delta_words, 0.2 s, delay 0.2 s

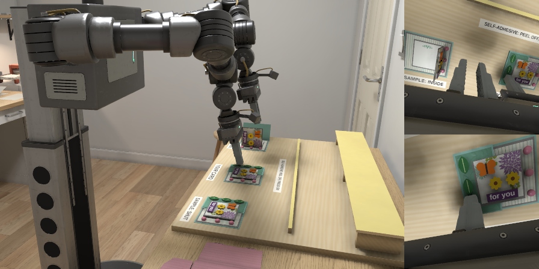R 119 431 1095, 25 97 -7, -25 0 -97, 0. L 187 327 1207, 25 97 -7, -25 0 -97, 18. Base. Camera 474, 0 30 95, 100 0 0

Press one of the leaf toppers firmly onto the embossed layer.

R down 3 tipaway 0 open 1 L right 0
